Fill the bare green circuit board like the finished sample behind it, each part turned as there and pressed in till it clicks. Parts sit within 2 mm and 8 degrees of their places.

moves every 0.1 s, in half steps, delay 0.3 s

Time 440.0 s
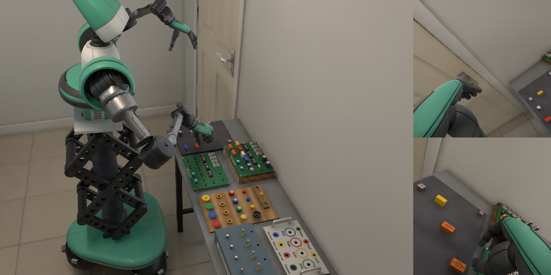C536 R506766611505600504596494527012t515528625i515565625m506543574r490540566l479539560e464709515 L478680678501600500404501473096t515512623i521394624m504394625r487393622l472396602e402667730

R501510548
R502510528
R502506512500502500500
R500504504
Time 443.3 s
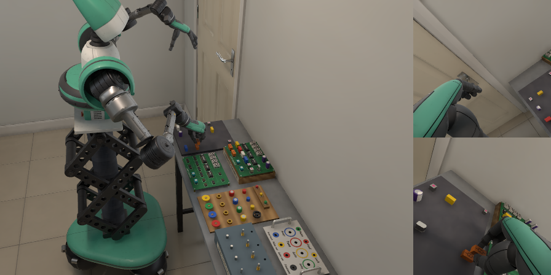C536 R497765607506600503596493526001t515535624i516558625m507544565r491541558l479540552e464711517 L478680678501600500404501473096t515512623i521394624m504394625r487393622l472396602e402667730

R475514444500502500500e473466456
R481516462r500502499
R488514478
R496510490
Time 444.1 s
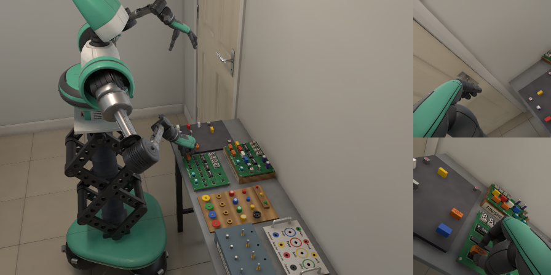C536 R488770587506600503596493526001t515535624i516558625m507545562r490543556l478541551e454699497 L478680678501600500404501473096t515512623i521394624m504394625r487393622l472396602e402667730

R498502498498498500500
R496504496
R496506496
R498506498
R500506500
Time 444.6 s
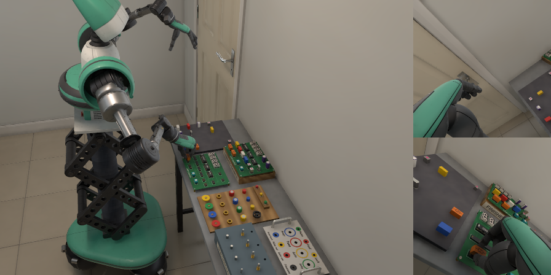C536 R488770587506600502596493526001t515535624i516558625m507545562r490543555l478541551e454699497 L478680678501600500404501473096t515512623i521394624m504394625r487393622l472396602e402667730

R500506500
hold
hold
hold
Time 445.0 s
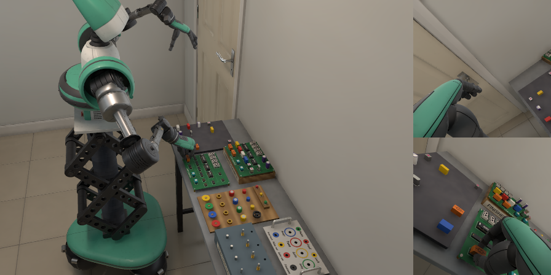C536 R487771586506600502596494526001t515535624i516558625m507545562r490543555l478541551e453700497 L478680678501600500404501473096t515512623i521394624m504394625r487393622l472396602e402667730

R500508498t503521492i504479492m500500502r500499501l500500501
R498514498t505533484i507468483
R498520498t505537480i506464479m500500501r500500501
R496524498
R498526496m500500499r500501499
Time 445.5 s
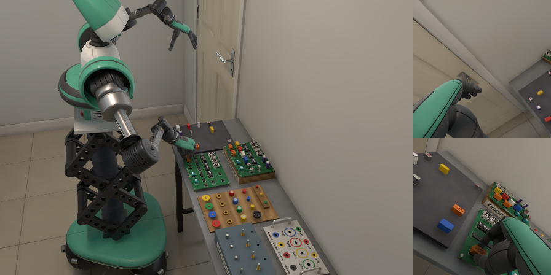C536 R488772586506600502596493526001t515535624i517558625m507545563r490543556l478542551e453700497 L478680678501600500404501473096t515512623i521394624m504394625r487393622l472396602e402667730

R498528494l500500499
hold
hold
hold
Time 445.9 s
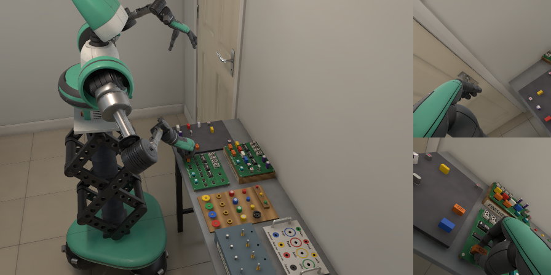C536 R487773586507600503596492526000t514537623i516557625m507545564r490543557l478542552e453700497 L477680678501600500404501473096t515512623i521394624m504394625r487393622l472396602e402667730

R500512496t502519493i503480492
R502500498t500501500i500499500
R502498498t500499500i500501500
R502498498t500499500i500501500
Rt500499499i500502499
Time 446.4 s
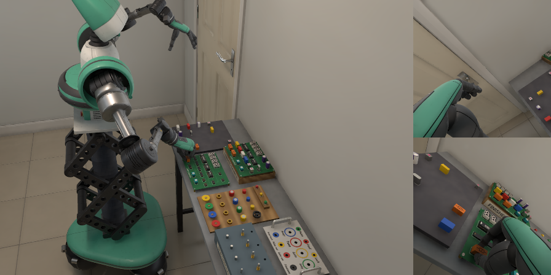C536 R487772586507600503596492527000t514537623i516558625m507545563r490543556l478542551e453700497 L477680678501600500404501473096t515512623i521394624m504394625r487393622l472396602e402667730

R502494500t500498499i500502499
R502486504t500496500i500505500m500498503r500498504l501498502
R504478508m500499504r500499504l501498505
R508472520i499503500m500499508r500498507l501499504
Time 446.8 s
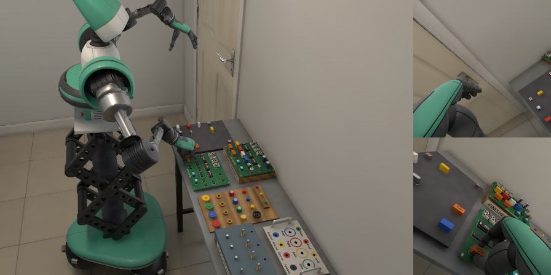C536 R487772586506600502596494526004t515534624i516560626m507545563r490543556l478542551e453700497 L478680678501600500404501473096t515512623i521394624m504394625r487393622l472396602e402667730

R513470536t500497501i499502500r500500504l500499503
R521474558r500500503l500500502
R529480570m499500502r500500502
R533490579m499500502r500500502l501500502e539540567
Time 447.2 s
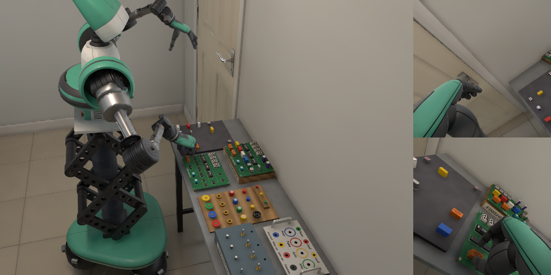C536 R488768588506600502596493526009t514530624i516565625m507544567r490542560l478540555e454700498 L478680678501600500404501473096t515512623i521394624m504394625r487393622l472396602e402667730

R531500574t501500500e535534567
R525512562m500500502r500500502l500500502e525528556
R517518544502500500500r500499501l500500502
R510518526r500499501
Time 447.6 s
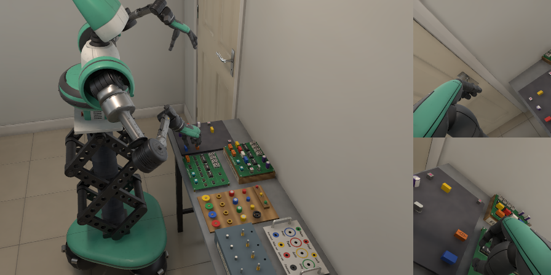C536 R494764601506600502596494526012t514528625i515566625m506543572r490541564l478539557e460707508 L478680678501600500404501473096t515512623i521394624m504394625r487393622l472396602e402667730

R506514512
R502508504
R500504500
hold
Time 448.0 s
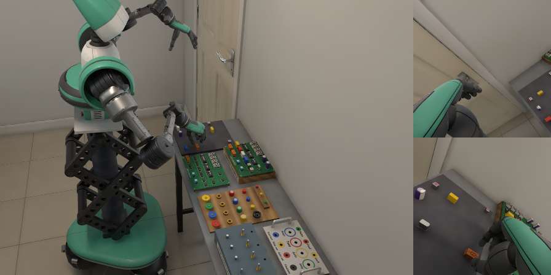C536 R498767611506600502596494526012t515528625i515566625m506543574r490541566l479539559e464712518 L478680678501600500404501473096t515512623i521394624m504394625r487393622l472396602e402667730

hold
hold
R500506498
R498514496
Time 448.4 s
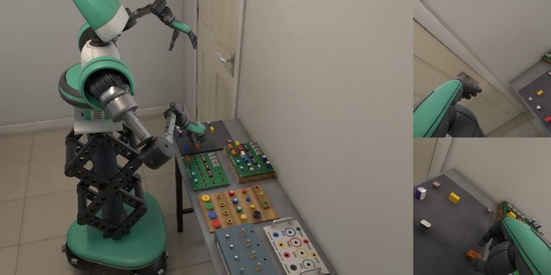C536 R498769611506600503596493526012t515528625i515566625m506543574r490540566l479539559e464713518 L478680678501600500404501473096t515512623i521394624m504394625r487393622l472396602e402667730

R498520496
R498518498t500503500i500497500
R498514500t500505500i501495500
R500512500t500505500
Rt500505500i501495500
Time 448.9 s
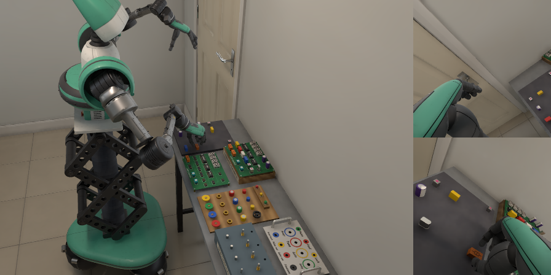C536 R498771611506600503596493526012t515528625i515566625m506543574r490540566l479539559e463713518 L478680678501600500404501473096t515512623i521394624m504394625r487393622l472396602e402667730

Rt500505500i500495500
Rt500503500i500495500
Rt500499500
Rt500505498i500496498
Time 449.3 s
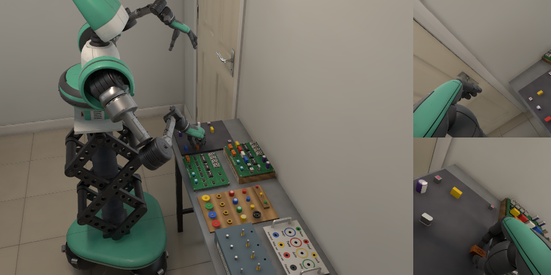C536 R498774611506600503596493526004t515533625i516561625m506543574r490540566l479539559e462714518 L478680678501600500404501473096t515512623i521394624m504394625r487393622l472396602e402667730

Rt501510497i501492497m500500497r500500498l500500498
Rt501515495i502490496r500500497l501500497
R500494500t501513496m500500497
R500486500m500500497r500500497l501501497
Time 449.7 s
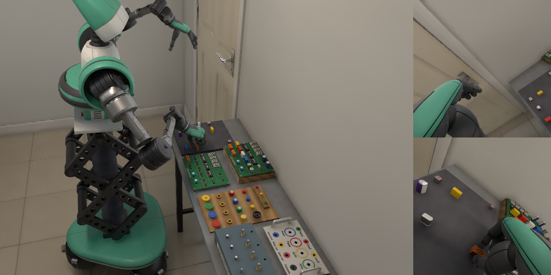C536 R498773611506600503596493526003t515533625i516558626m506543574r490540566l479539559e462714518 L478680678501600500404501473096t515512623i521394624m504394625r487393622l472396602e402667730

R498476494m500500497r500500497
R496470484m500500497l500500498
R495468466m500500497r500500497l500500498
R491470444
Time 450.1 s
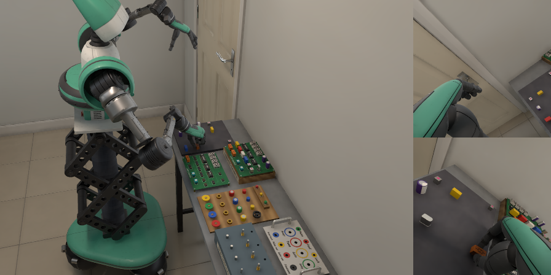C536 R498772611506600503596493526001t515535624i516558625m506543571r490540563l479539556e462714518 L478680678501600500404501473096t515512623i521394624m504394625r487393622l472396602e402667730

R485474422m500500497r500501497l500501498e481450428
R481480406e471434416
R480490400m500500497l500501498e463426415
R479500404m500501498r499501499
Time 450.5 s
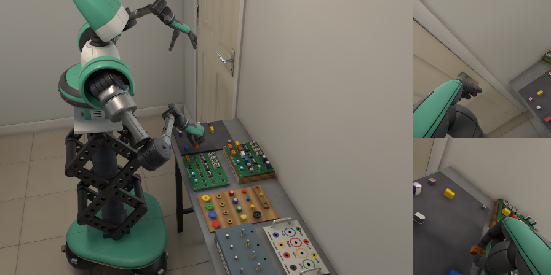C536 R497766604506600503596493526001t515535624i516558625m506544567r490540559l479540553e461709511 L478680678501600500404501473096t515512623i521394624m504394625r487393622l472396602e402667730

R483512418
R489524440
R495530462m500501499r500501499l500501500
R498526482500502500500
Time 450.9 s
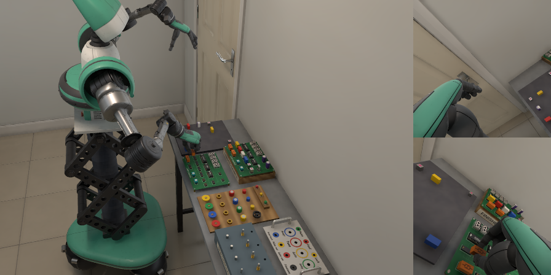C536 R493764585506600503596493526001t515535624i516558625m507544564r490541557l479541551e454695495 L478680678501600500404501473096t515512623i521394624m504394625r487393622l472396602e402667730

R498516494
R498508500
hold
hold
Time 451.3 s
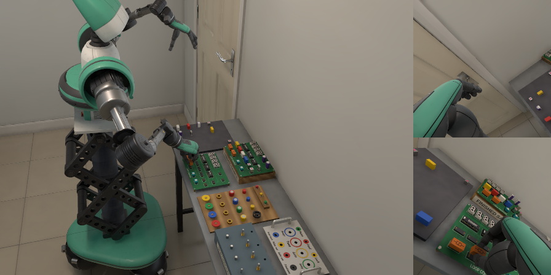C536 R491769576506600503596493526002t515535624i516558625m507545563r490542556l478542551e450690490 L478680678501600500404501473096t515512623i521394624m504394625r487393622l472396602e402667730

hold
R500500496
R500502494500502498500
R498506496
R498508498
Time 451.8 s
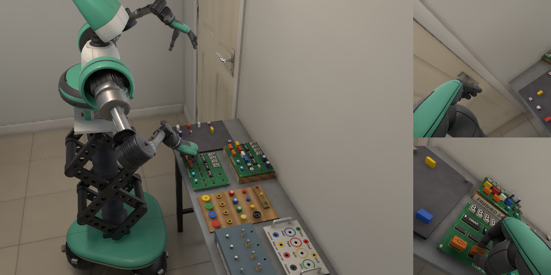C536 R491770576506600503596493526002t515535624i516558625m507546563r490542556l478542551e450691490 L478680678501600500404501473096t515512623i521394624m504394625r487393622l472396602e402667730

R500506500
R500504500
R500504500
hold
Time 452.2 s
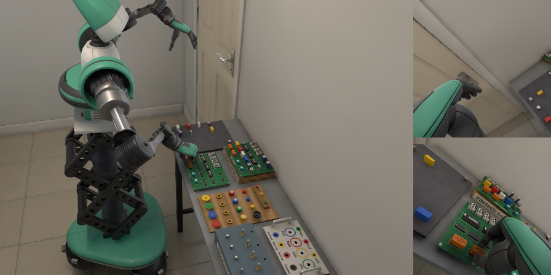C536 R491771575507600503597492525002t515535624i516558625m507546563r490542556l478542551e450691490 L478680678501600500404501473096t515512623i521394624m504394625r487393622l472396602e402667730

hold
hold
R500508498t503521492i503481492m500499501r500500501
R500514498t505533485i506470484l501499501
